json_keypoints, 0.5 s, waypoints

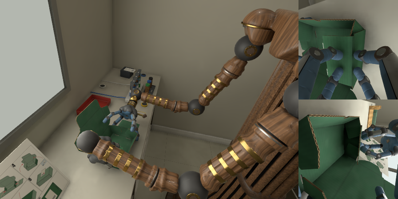R 686 -45 101, 14 90 -41, 72 19 67, 195, tips 0 -136 160, 117 0 175, 0 118 174, -138 0 162. L 706 127 96, -8 -49 -87, -61 71 -35, 43, tips 0 31 179, 30 0 179, -1 -32 179, -31 1 179. Base. Camera 501 673 846, 4 -83 -56, -98 -13 12
{"right": {"points": [669.5, -153.7, 149.8, 608.4, -65.5, 29.4, 764.0, -25.1, 172.7], "thumb": [0.0, -136.0, 160.0], "index": [117.1, 0.3, 174.7], "middle": [-0.2, 118.4, 173.6], "ring": [-137.6, 0.0, 161.8]}, "left": {"points": [715.4, 185.9, 199.7, 687.3, 149.1, 84.6, 725.4, 104.3, 106.8], "thumb": [0.0, 30.9, 178.7], "index": [30.0, 0.2, 178.9], "middle": [-0.7, -31.6, 179.1], "ring": [-31.2, 0.5, 178.9]}, "base": [0.0, 0.0, 0.000]}

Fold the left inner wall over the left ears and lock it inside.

{"right": {"points": [668.1, -158.1, 148.9, 608.2, -70.5, 27.6, 762.4, -29.5, 172.3], "thumb": [0.0, -131.1, 162.9], "index": [107.7, 0.3, 179.1], "middle": [-0.2, 103.6, 180.2], "ring": [-134.6, 0.0, 163.8]}, "left": {"points": [715.6, 185.6, 197.9, 687.4, 149.0, 82.7, 725.8, 103.9, 105.1], "index": [33.3, 0.2, 179.1], "middle": [0.3, -31.6, 179.3], "ring": [-31.2, 0.4, 178.9]}}
